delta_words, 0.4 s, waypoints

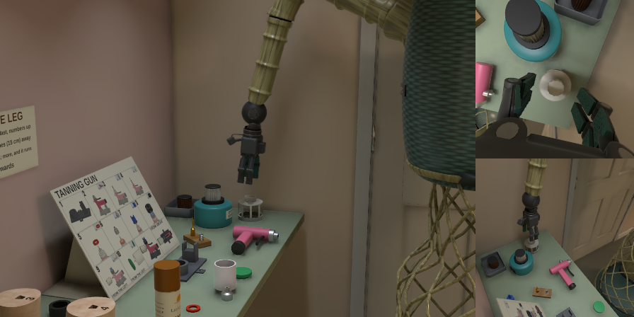R 36 504 2088, -9 100 4, 27 -1 96, 76. Camera 658, 0 21 98, 100 0 0

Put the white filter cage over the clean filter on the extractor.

R right 8 down 23 away 6 tipnear 2 ccw 2 tipright 5
